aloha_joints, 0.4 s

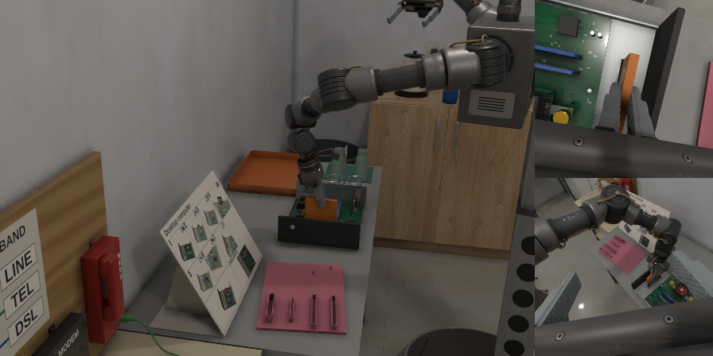R joints 123 30 -67 142 -51 -2 -27, 332 25 668, 26 83 -50, 95 -30 -1, 110. L joints 80 24 -116 70 -68 19 150, 494 254 125, -35 -8 -93, -23 97 0, 9. Torso joints 861. Base. Camera -127 1975 893, 40 -85 -35, -90 -43 1
[1.388, 0.415, -2.027, 1.223, -1.194, 0.334, 2.619, 0.08, 2.154, 0.527, -1.173, 2.479, -0.896, -0.039, -0.469, 1.00, 0.861, 0.000, 0.000, 0.000]

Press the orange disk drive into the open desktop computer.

[1.348, 0.398, -2.031, 1.173, -1.166, 0.323, 2.599, 0.00, 2.153, 0.528, -1.173, 2.479, -0.896, -0.039, -0.470, 1.00, 0.861, 0.000, 0.000, 0.000]
